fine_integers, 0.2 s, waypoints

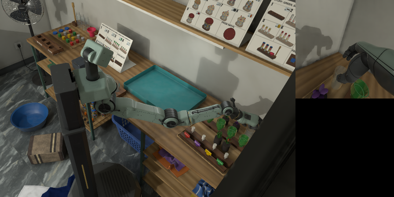R 954 -281 144, 45 3 -89, 67 -68 31, 71, tips 19 11 149, 31 101 150, 8 101 150, -13 48 80. Base. Camera -116 -1086 1400, 28 68 -68, 93 -36 3
95449,-28079,14424,26639,11781,6515,7121,1939,1101,14883,3105,10138,15006,819,10125,15007,-1327,4802,7953,0,0,0

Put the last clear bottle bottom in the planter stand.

95449,-28079,10424,26619,11851,6479,6890,1939,1300,14883,3105,9938,15006,819,9924,15007,-1326,4800,7962,-1,-2,-9
